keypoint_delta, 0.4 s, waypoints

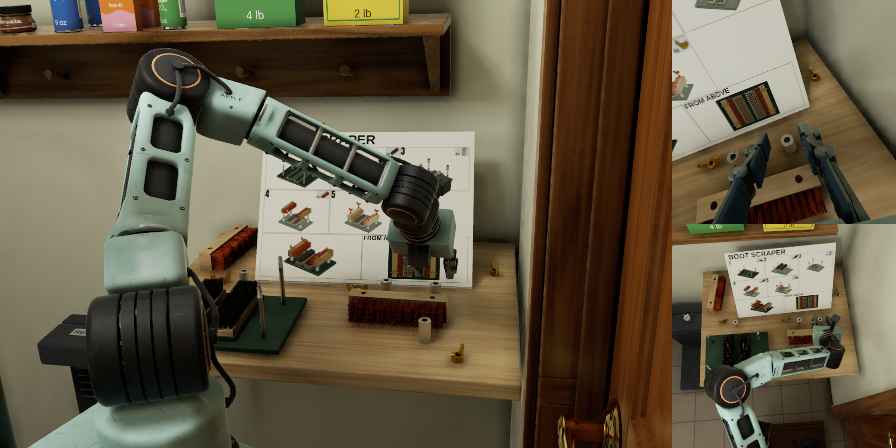R 147 513 1141, 21 70 68, 95 1 -30, 42. Base. Camera 1414, -2 35 94, 100 5 0

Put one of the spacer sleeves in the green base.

R504551511502500501502500500 B500500500
